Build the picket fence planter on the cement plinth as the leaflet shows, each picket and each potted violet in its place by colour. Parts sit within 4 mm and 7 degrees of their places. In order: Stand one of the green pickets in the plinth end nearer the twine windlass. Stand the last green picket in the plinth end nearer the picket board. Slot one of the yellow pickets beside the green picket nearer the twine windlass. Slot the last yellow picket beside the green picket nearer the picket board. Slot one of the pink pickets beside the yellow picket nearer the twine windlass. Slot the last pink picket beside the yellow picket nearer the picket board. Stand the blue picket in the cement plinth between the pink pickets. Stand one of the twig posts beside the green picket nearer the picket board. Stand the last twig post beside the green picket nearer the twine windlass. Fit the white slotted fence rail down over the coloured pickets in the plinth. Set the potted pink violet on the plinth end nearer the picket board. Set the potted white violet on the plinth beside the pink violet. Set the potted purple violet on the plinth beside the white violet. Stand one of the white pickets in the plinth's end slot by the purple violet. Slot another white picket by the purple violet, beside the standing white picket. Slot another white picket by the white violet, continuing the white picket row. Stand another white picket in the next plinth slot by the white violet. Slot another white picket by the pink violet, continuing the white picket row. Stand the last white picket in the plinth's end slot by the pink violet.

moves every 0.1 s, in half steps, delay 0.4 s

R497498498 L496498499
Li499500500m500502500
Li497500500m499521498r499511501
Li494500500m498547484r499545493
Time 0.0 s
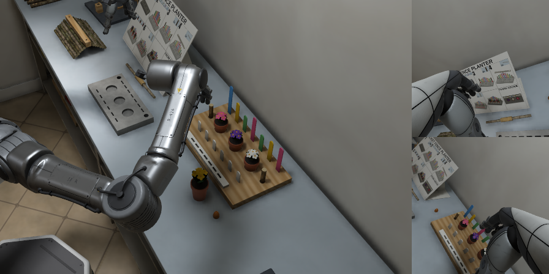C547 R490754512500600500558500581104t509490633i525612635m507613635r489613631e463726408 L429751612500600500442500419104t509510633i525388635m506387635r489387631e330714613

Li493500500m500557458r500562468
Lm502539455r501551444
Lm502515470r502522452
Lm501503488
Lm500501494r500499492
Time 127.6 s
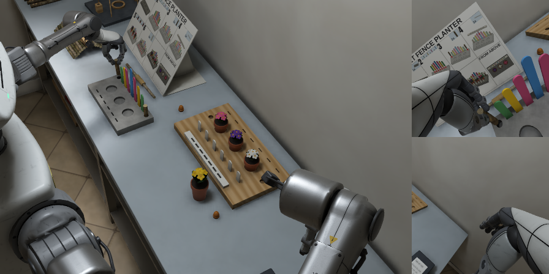C547 R560707383500600500579500562104t509490633i525612635m507613635r489613631e506679291 L417808632503600501414504448005t517462634i526443635m507438636r489454560e360744540

Lt500482494i497507498
Lt500482493
L501498496t500482493
Lt500482493
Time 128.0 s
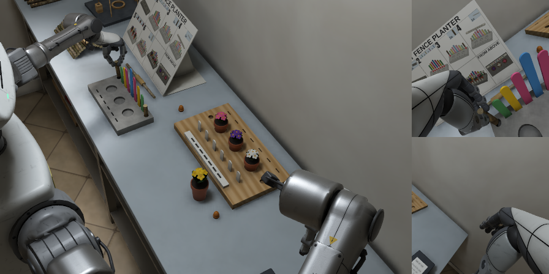C547 R560707383500600500579500562104t509490633i525612635m507613635r489613631e506680291 L417809632503600502414504448005t517462634i526443635m507438636r489454560e361744540

Lt500482494
L500496497t500482494
Lt500482494
L498498499t500482494
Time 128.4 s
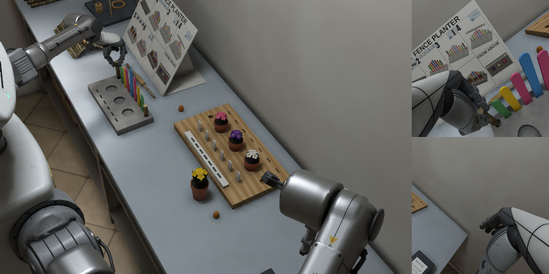C547 R560707383500600500579500562104t509490633i525612635m507613635r489613631e506679291 L418809631503600502414504448005t517462634i526443636m507438636r489454560e361745540

L500502497497500498500t500482494
L501506498495500496500t500482494
L501508498t500482494i498507497
L500508497t500482494
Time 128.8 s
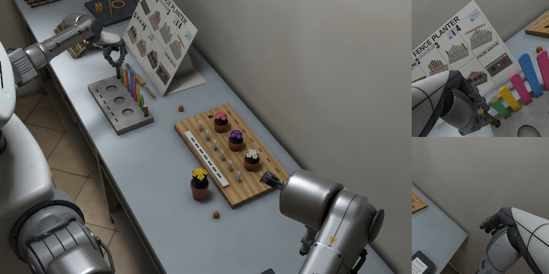C547 R560707383500600500579500562104t509490633i525612635m507613635r489613631e506679291 L418809631503600502414504448005t516462634i526443636m507438636r489454560e360745540

L498508496t499482493
L497508498t499482493
L497512498t499482493
L500516497t499482493m499512494
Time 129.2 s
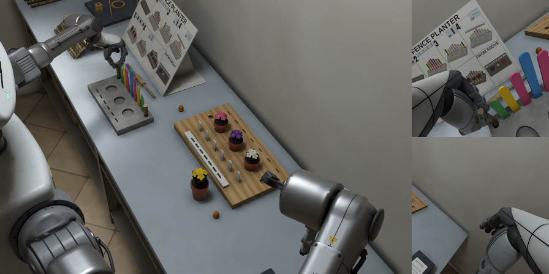C547 R560707383500600500579500562104t509490633i525612635m507613635r489613631e506679291 L418811631505600500414504448005t516462634i526443636m507438636r489454560e363744540

L500500500t499481493
L498500499t499481494i499506498
Lt499481494
L497498498t499482493
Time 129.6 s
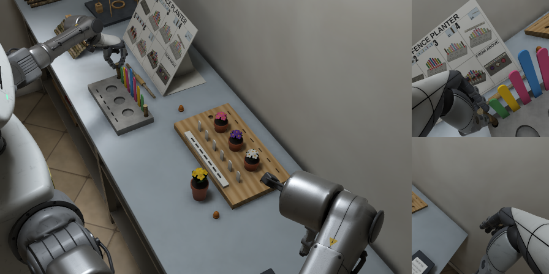C547 R560707382500600500579500562104t509490633i525612635m507613635r489613631e506679291 L418811631505600500415505448005t516462634i526444635m507439635r489454560e364744540

Lt499482494
Lt499482494
L501496496t499482494
L501488496t499482494
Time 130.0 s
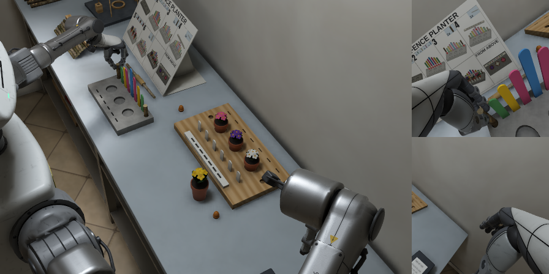C547 R560707383500600500579500562104t509490633i525612635m507613635r489613631e506679291 L418812632504600500415504448005t517462634i526443635m507438635r489454560e364744540

L498478496t499482494
L497480498t499482494
Lt499482494
Lt499482493
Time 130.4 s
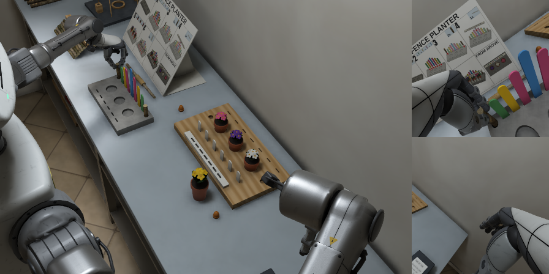C547 R560707383500600500579500562104t509490633i525612635m507613635r489613631e506679291 L419811631505600500415504448005t517462634i526444635m507438635r489454560e364744540

Lt499482493
L498498499497500500500t499482493
L498502499t499482494
L498506499499500502500t499482494
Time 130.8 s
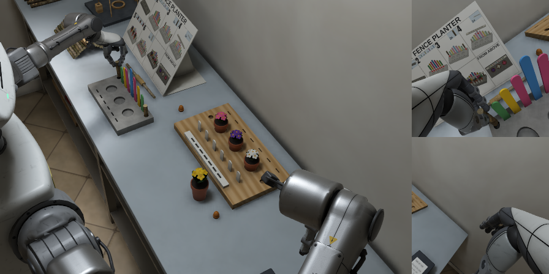C547 R560707383500600500579500562104t509490633i525612635m507613635r489613631e506679291 L418809631505600500415504448005t517462634i526444635m507438635r489454560e362744540

L498508499500500503500t499482494
L497508498t499482494
L498508496t499482494
L500508497t499482493
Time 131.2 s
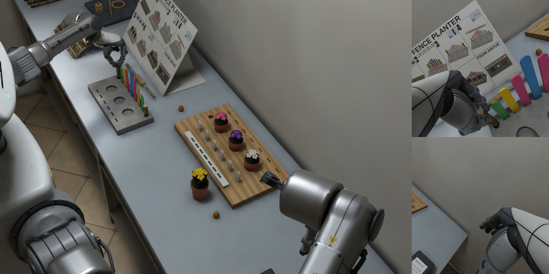C547 R560707383500600500579500562104t509490633i525612635m507613635r489613631e506679291 L418810631504600498414503448005t517462634i526444635m507438635r489454560e363744541

L500508497t499482493
L500510497t499482493
L500508497t499482494
L498508499t499482494
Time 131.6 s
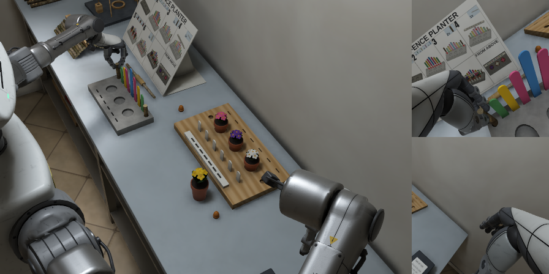C547 R560707383500600500579500562104t509490633i525612635m507613635r489613631e506679291 L418812631503600499414502448005t517462634i526444635m507438635r489454560e364744541

L497508498t499482494
L500506497t499482494
L497506498t499482494
L497504498t499482494
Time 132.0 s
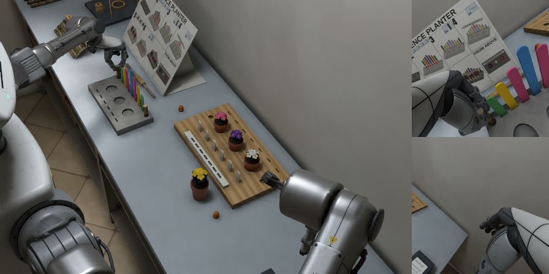C547 R560707383500600500579500562104t509490633i525612635m507613635r489613631e506679291 L418814631503600499414502448005t517462634i526444635m507438635r489454560e366744540

Lt499482493
Lt499482493
Lt499482493
L500498497t499482494
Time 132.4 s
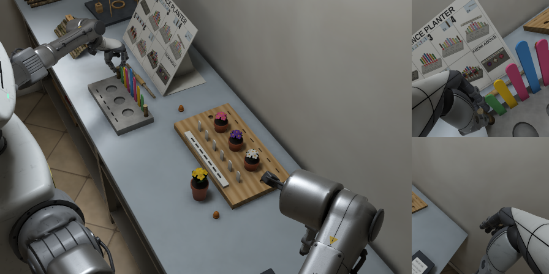C547 R560707383500600500579500562104t509490633i525612635m507613635r489613631e506679291 L418816631503600499415502448005t517462634i526444635m507438635r489454560e368744541

Lt499482494
Lt499490497i499503499m500507497
L498500496t500499500i500501500m500501500
Lt500500499i500499500m500499500
Lt500500499
Lt500500499i500499500m500499500
Lt500501500i500499500
